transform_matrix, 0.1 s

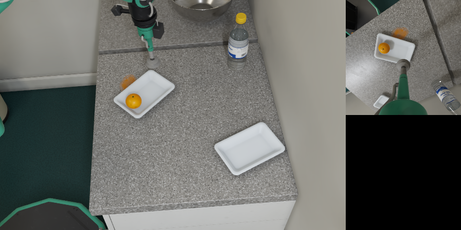R 596 -144 1004, 5 -1 -100, 94 34 4, 40. Camera -25 -832 1970, 42 42 -80, 66 -75 -5
matrix: -0.338 0.940 0.050 0.596 0.941 0.339 -0.012 -0.144 -0.028 0.043 -0.999 1.004; gripper: 0.040

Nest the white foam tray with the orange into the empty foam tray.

matrix: -0.338 0.940 0.051 0.596 0.941 0.339 -0.012 -0.144 -0.029 0.043 -0.999 0.989
